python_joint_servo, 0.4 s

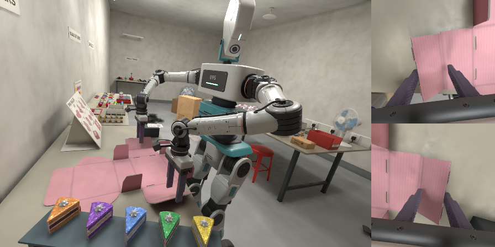R joints 83 50 -110 101 80 -66 55, 436 -254 793, 0 1 -100, -1 -100 -1, 54. L joints 74 51 -98 100 76 -72 53, 438 257 795, 0 0 -100, 1 -100 0, 72. Torso joints 386. Base. Camera 713 723 1236, -50 -82 -29, -87 48 13
right.servo_j([1.444, 0.868, -1.920, 1.758, 1.403, -1.144, 0.952])
right.gripper.move(0.054)
left.servo_j([1.295, 0.888, -1.715, 1.753, 1.325, -1.259, 0.923])
left.gripper.move(0.072)
torso.move(0.386)
base.move(0.000, 0.000, 0.000)

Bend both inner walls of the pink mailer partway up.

right.servo_j([1.425, 0.782, -1.919, 1.752, 1.373, -1.150, 1.035])
right.gripper.move(0.003)
left.servo_j([1.277, 0.804, -1.719, 1.750, 1.296, -1.258, 1.001])
left.gripper.move(0.021)
torso.move(0.385)
